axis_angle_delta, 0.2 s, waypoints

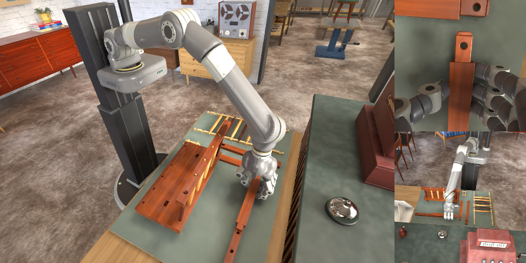R 754 -102 848, 0 0 -100, 99 12 0, 27, tips 0 -25 176, 30 24 178, 0 24 178, -30 24 178. Base. Camera 856 -586 1500, -45 63 -64, 83 55 -5

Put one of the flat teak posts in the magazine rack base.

position: 0.0 0.0 0.1; gripper: 1.2; thumb: 0.0 2.3 -1.0; index: 0.0 -1.3 -0.4; middle: 0.0 -1.1 -0.4; ring: 0.0 -1.3 -0.4
base: 0.0 0.0 0.0
